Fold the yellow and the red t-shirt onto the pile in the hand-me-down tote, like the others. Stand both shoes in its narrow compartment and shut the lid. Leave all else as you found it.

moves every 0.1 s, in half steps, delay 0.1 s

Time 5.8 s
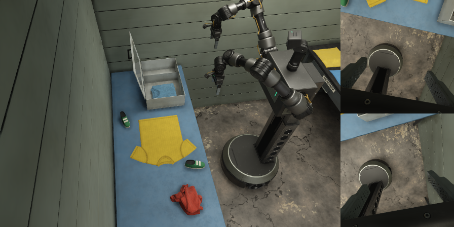C553 R584811654500600500486500599110e644734673 L579829554500600500486500599110e625742508

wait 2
L499500497500496500500
L498502495500490500500
L496502489502484501500
L494504484502476501500
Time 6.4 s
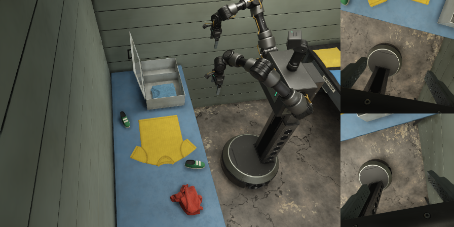C553 R584812655500600500486500599110e644735673 L578829554500600500480500598110e625742507

L492504479502470501500
L492506474503464499500e493502477
L491506472503458499500e493500472
L490510469503450499500e490504469
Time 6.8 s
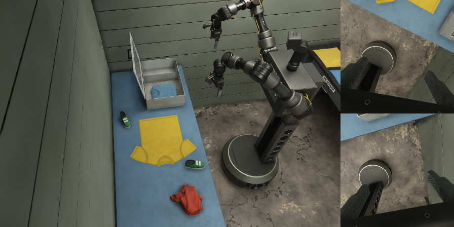C553 R584812654500600500486500599110e644735673 L577830549500600502458498591110e623743502

L488510464503444499500e486506463
R501500498 L488514459503440499500e486510458
L488514455503432499500e486510454
L490518451503428499500e487512452
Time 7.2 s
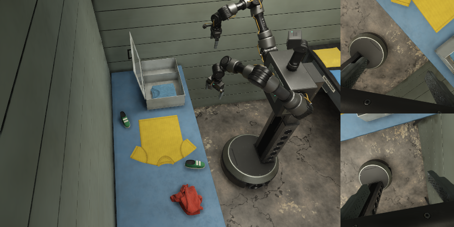C553 R584812654500600500486500599110e644735673 L574833541499600503424497565110e620745494

L490518449503424497500e487512448
L490520445503420497500e488516446
L490524440503416497500e487518443
L492528437502412496500e488522440
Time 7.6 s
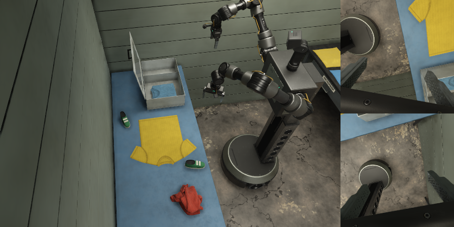C553 R584812654500600500486500599110e644735673 L572837531499600505401498516110e617748483

L494528438503412495500e490522440
L497530435503408495500e491524439
L498530433503406495500e494524436
L502532433502406496500e496526437
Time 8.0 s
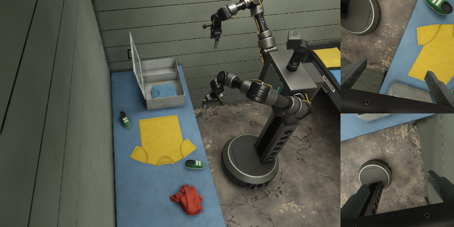C553 R584811654500600500486500599110e644734673 L571843518499600506411502454110e615752471

L505536432503404495500e499530436
L506536430501402494500e501530436
L508536431501404494500e502532439
L511536433500406496500e504532440
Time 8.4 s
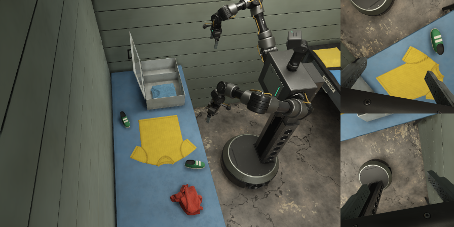C553 R584811654500600500486500599110e644735673 L572850504498600506458505409110e615758458

L515538434501408494500e506534439
L518538433499408493500e509532442
L519538436498410495500e510532445
L520536439498414495500e514530447
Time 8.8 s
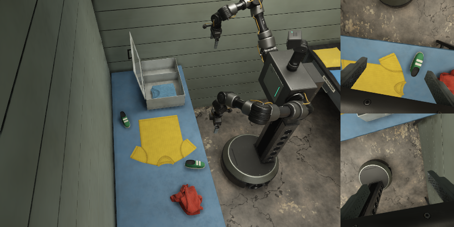C553 R584812654500600500486500599110e644735673 L575858491498600505521505402110e617765446

L521534441500418496500
L522534442497420497500
L524532447497424497500
L524530452497430497500
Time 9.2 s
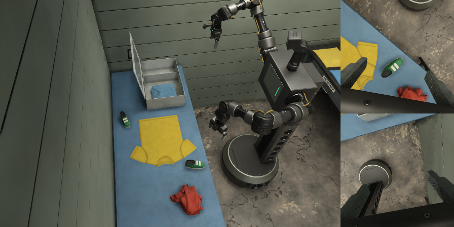C553 R584811654500600500486500599110e644735673 L579864480499600503569503428110e620771437

L523528455499434497500
L521524459499440497500
L522522462498446499500
L520520465496452498500
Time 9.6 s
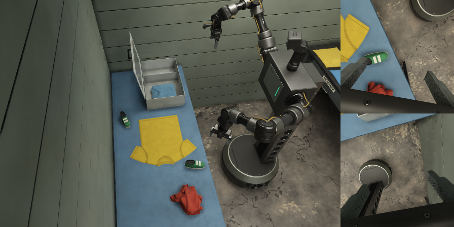C553 R584811654500600500486500599110e644735673 L583870471499600502593502463110e623777429

L518518471496456498500
L515514476499464497500e509510486
L514512480498470499500e511502485
L509510484498478499500e508504488
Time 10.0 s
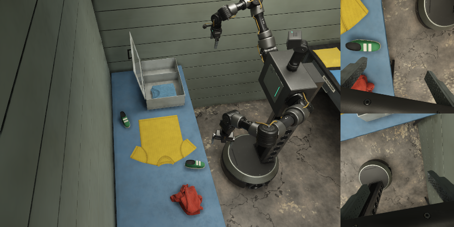C553 R584811654500600500486500599110e644735673 L587873466500600500599500488110e625779425

L508508488500484500500e506506492
L505504494500490500500e502506496
hold
hold
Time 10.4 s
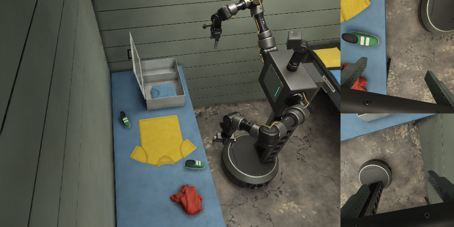C553 R584811654500600500486500599110e644734673 L588874464500600500600500497110e626780424

L500500500
hold
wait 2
R503500503
R505502509497500501500
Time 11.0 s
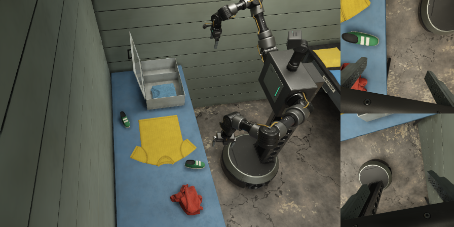C553 R584811654500600500486500599110e644734673 L588874464500600500600500496110e626780424

R509506518495502502500
R512510526493502501500
R516516532490502502500
R519522535490502502500
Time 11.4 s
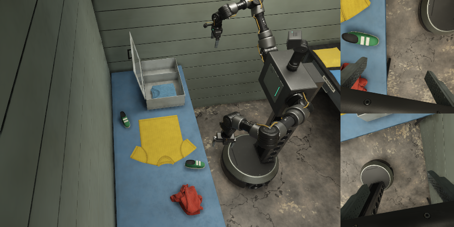C553 R586813659499600495487505599110e648738679 L588874464500600500600500496110e626780424

R523528535488504503500
R527534537486502502500
R529544533481500502500
R529554529479498503500e540568556
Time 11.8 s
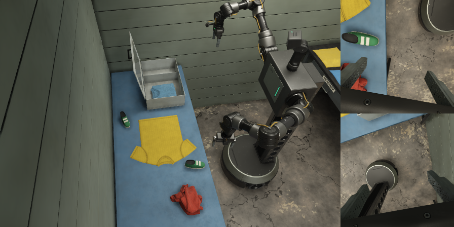C553 R591820666497599485488514598110e655748689 L588874464500600500600500496110e626780424

R528564520477496503500e538580557
R527572508477494503500e531592556
R524580491474490503500e521608554
R518586475472488504500
